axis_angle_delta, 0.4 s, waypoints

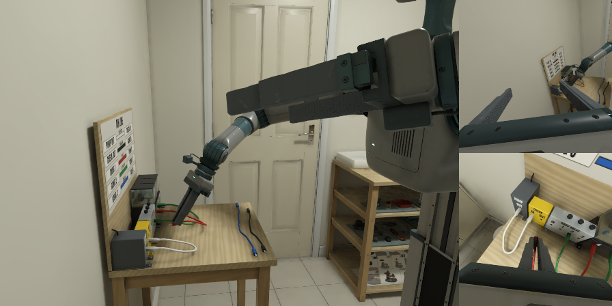R 662 -279 932, 51 19 -84, 35 -94 0, 11. L 513 299 1349, 69 -68 -23, -72 -68 -16, 128. Base. Camera 613 656 1380, -13 -96 -23, -99 13 0

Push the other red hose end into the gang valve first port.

right position: 3.5 -4.5 -2.1; rotation: -0.01 0.00 -1.00 20.0; gripper: 0.0
left position: 0.0 0.0 0.0; rotation: 0.07 -0.99 -0.14 0.1
base: 0.0 0.0 0.0
